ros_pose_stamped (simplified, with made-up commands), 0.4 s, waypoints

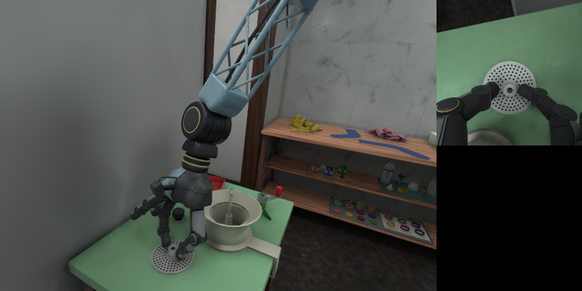R 585 419 837, -5 31 -95, 99 16 0, 29, tips 0 -28 176, 30 124 157, 0 25 179, -30 124 157. Base. Camera 220 613 1216, 73 -60 -33, -62 -78 6
pose: {position: {x: 0.5854, y: 0.4189, z: 0.8367}, orientation: {x: -0.639, y: -0.753, z: -0.102, w: 0.121}}
gripper: {position: 0.0293}
thumb: {thumb_x: 0.0000, thumb_y: -0.0280, thumb_z: 0.1759}
index: {index_x: 0.0303, index_y: 0.1242, index_z: 0.1573}
middle: {middle_x: 0.0000, middle_y: 0.0245, middle_z: 0.1785}
ring: {ring_x: -0.0303, ring_y: 0.1243, ring_z: 0.1572}
base: {forward: 0.0000, left: 0.0000, turn_left: 0.000}

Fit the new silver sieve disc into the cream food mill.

pose: {position: {x: 0.5855, y: 0.4191, z: 0.8275}, orientation: {x: -0.639, y: -0.753, z: -0.103, w: 0.121}}
gripper: {position: 0.0164}
thumb: {thumb_x: 0.0000, thumb_y: -0.0204, thumb_z: 0.1759}
index: {index_x: 0.0303, index_y: 0.1236, index_z: 0.1574}
middle: {middle_x: 0.0000, middle_y: 0.0204, middle_z: 0.1776}
ring: {ring_x: -0.0303, ring_y: 0.1241, ring_z: 0.1570}
base: {forward: 0.0001, left: 0.0000, turn_left: 0.000}
